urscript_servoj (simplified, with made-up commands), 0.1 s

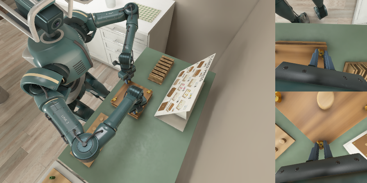R joints 86 44 -96 110 -96 82 118, 425 -165 913, 0 0 -100, 78 62 0, 16. L joints 98 23 -110 118 89 -72 -122, 344 47 911, 0 0 -100, 58 81 0, 17. Torso joints 406. Base. Camera 478 -495 1680, -7 52 -85, 99 12 -1
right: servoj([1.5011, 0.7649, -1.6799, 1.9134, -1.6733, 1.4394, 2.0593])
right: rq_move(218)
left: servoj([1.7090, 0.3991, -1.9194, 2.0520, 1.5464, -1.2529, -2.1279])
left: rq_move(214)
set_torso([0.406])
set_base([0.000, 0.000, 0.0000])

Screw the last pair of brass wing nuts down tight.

right: servoj([1.5006, 0.7643, -1.6795, 1.9125, -1.6752, 1.4373, 2.0626])
right: rq_move(255)
left: servoj([1.7085, 0.4008, -1.9159, 2.0562, 1.5458, -1.2561, -2.2992])
left: rq_move(252)
